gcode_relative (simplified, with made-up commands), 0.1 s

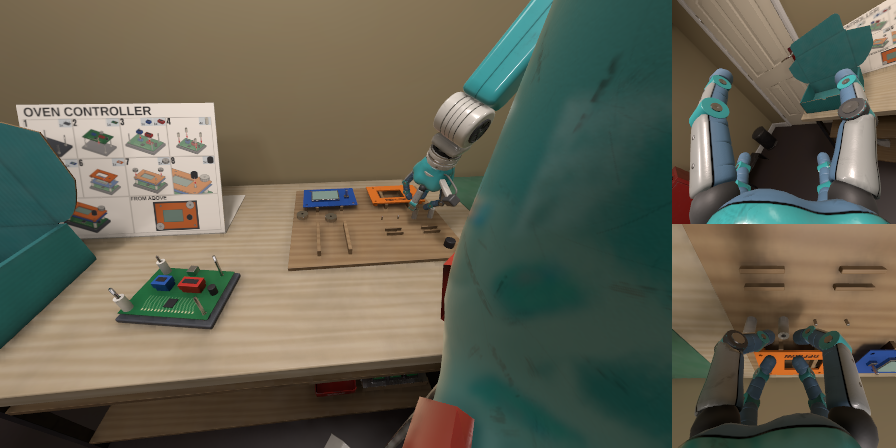R 236 -586 62, 24 -26 -94, 97 -4 26, 32, tips 0 -23 123, 22 0 123, 0 23 123, -22 0 123. L 344 406 368, 95 -31 -7, -29 -94 17, 126, tips 0 73 123, 73 0 123, 0 -73 123, -73 0 123. Base. Head -55 36. Camera 126 -72 344, 46 -66 -59, -82 -57 0

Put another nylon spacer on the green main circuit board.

T1 G91 G1 X-0.6 Y-0.3 Z0.1 A0.0 B0.0 C0.0 S32.0
